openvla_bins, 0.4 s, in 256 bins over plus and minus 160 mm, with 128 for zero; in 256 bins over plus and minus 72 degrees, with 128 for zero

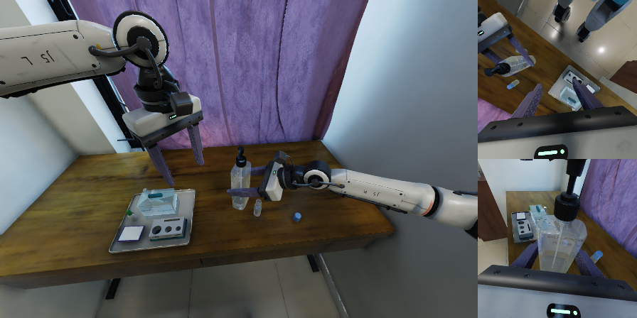R -8 83 556, -80 17 57, 36 -63 69, 78. L -134 26 396, 0 74 67, -64 52 -57, 78. Base. Head -6 42. Camera 607, 0 -74 -67

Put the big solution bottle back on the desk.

170 67 150 127 139 139 145 154 125 132 134 112 79 136 128 128 128 128 128
